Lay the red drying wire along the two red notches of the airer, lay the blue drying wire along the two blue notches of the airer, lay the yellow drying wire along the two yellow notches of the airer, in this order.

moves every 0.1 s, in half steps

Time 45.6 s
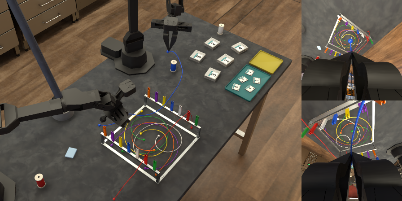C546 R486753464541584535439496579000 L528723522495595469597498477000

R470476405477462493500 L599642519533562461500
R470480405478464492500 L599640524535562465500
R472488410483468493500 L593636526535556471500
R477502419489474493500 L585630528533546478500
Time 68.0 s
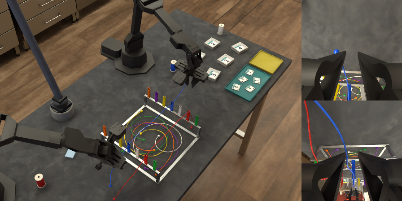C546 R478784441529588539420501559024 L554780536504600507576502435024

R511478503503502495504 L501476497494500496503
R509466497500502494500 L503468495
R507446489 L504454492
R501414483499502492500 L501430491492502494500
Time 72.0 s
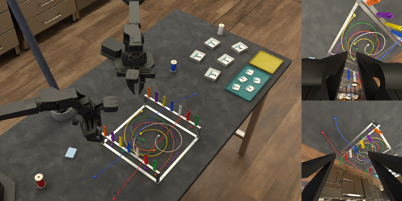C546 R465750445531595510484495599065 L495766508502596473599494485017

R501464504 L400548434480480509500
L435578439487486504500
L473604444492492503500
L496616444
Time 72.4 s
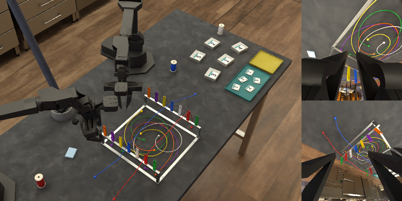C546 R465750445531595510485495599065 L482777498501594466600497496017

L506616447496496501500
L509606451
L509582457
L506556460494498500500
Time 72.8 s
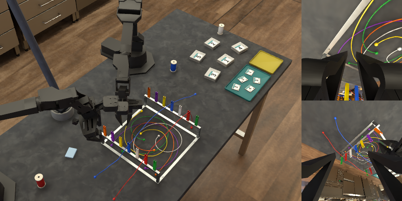C546 R465750445531595510485495599065 L483797491501594466600498497017

L502526468
L501504472
hold
hold
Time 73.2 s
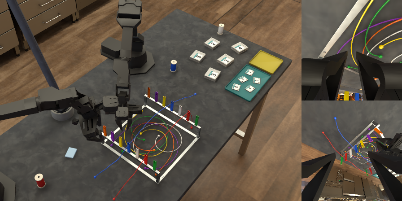C546 R465750445531595510485495599065 L483801489501594465600497497017

hold
hold
L502496487494496502497
L503512489495492504500
L504522488494490506500
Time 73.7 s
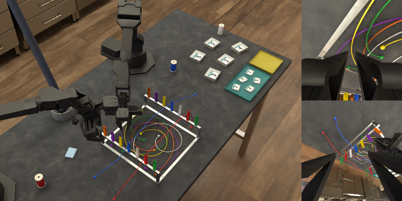C546 R465749445531595510485495599065 L483803488501593464600498499014

L504528488494490506500
L504528488494492506500
L504526486496492506500
L503516489
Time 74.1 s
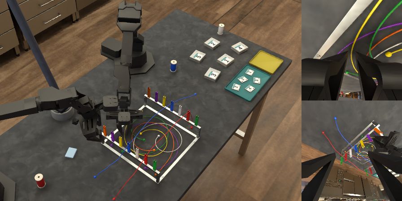C546 R466749445531595510485495599065 L483808487500593463600501502014

hold
hold
L503508491496498501486
hold
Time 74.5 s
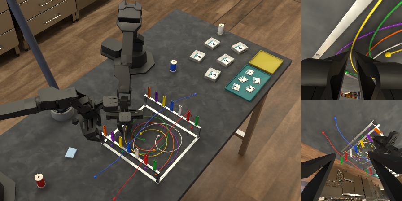C546 R466749445531595510485495599065 L484808487500593463600502503008

hold
hold
L489508491
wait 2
L490448491494502500500
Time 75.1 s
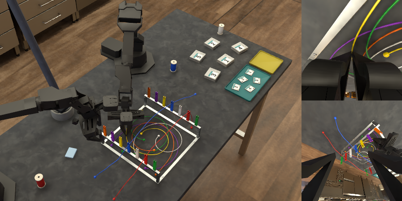C546 R466749445531595510485495599065 L484808487500593463600502504001

L492390490492506501500
L498346494492512496500
L506318492488518496500
L509346495489518493500
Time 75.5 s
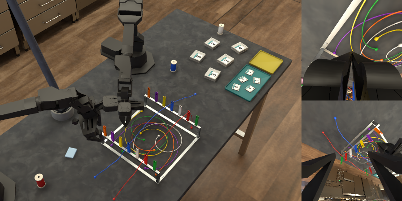C546 R466749445531595510485495599065 L484792488499593463600499497000

L509394495
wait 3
R502482499503500495500 L499480492494500500500
hold
hold
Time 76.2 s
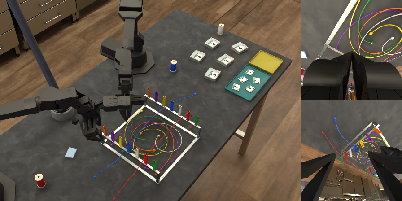C546 R465749445531595510485495599065 L485786489500593464600498494000

R502482499
hold
R500484500498490494500 L499480492495492504510
R496488501489466493500 L501482491498470513506
R491490503480438492500 L503484491501446523500
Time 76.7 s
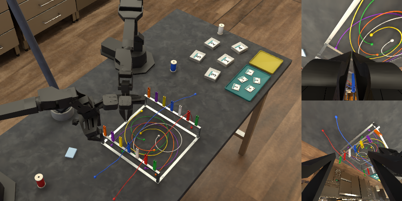C546 R465749445531595510479497598065 L485786489500593464600500498002

R487490506471410489500 L504484488504422532500
R484486510464392487500 L506484487506408536506
R483482512463382485500 L506482487506400538500
R481478513463380483500 L505482490506398538504
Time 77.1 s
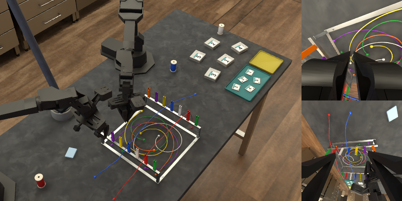C546 R464751446529595509424517563065 L485786489498595469584518552007

R480476511465380482500 L503482491508398537500
R480476511465380482500 L501482491508398535503
R480476511466378482500 L501482491509396533500
R483476512468384481500 L502482493508394531500
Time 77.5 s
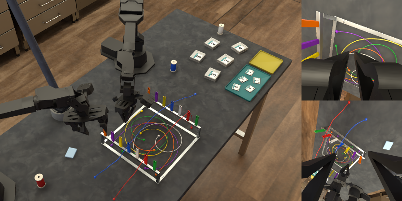C546 R461751447528595510404529496065 L485787489496597475536525590010

R484476510473396482500 L502480493508394529500
R488476508478418484500 L503482495508394529503
R492478507487446487500 L500482494509394527500
R493478504495472491500 L500484494509394527500
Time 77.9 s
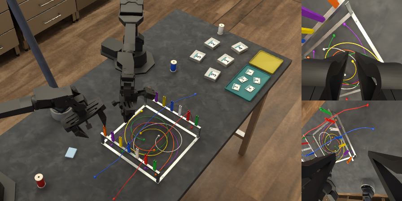C546 R460751448529595511418530452065 L485787490495598479474519595013

L498484494508394525500
L496488493510394522503
L494496494511396520500
L490512491513400519500
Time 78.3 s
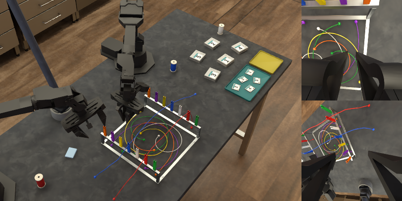C546 R460751448528595511419530450065 L484787491495599484427507568016

L489530487513412515500
L487546485512430511500
L488554489509452508500
L489550493506472504500
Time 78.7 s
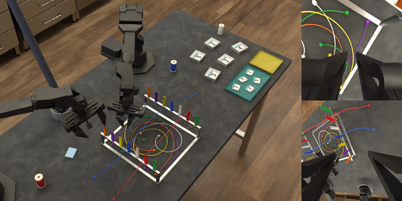C546 R460751448528595511419530450065 L483797490494599491404497528016

L491532492
hold
hold
hold
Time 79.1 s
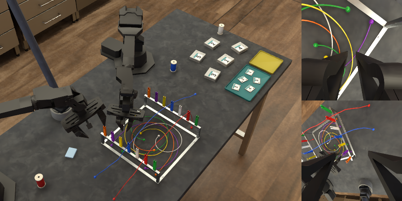C546 R460751448528595511419530450065 L483801490494599492403496525016

hold
L497504497497498499500
L496516495
L497524492
L496526493499498498497
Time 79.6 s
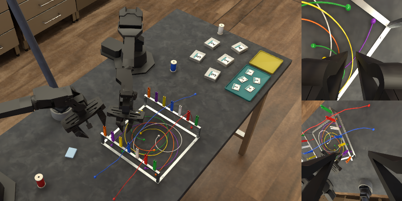C546 R460751448528595511419530450065 L483803490494599492403497524016

L496528493
L494526494
L494518494497498499500
L496508493
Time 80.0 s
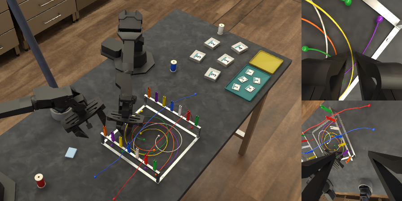C546 R460751448528595511419530450065 L483808489495600492403497523013

hold
hold
L496502495498500501487
hold
hold
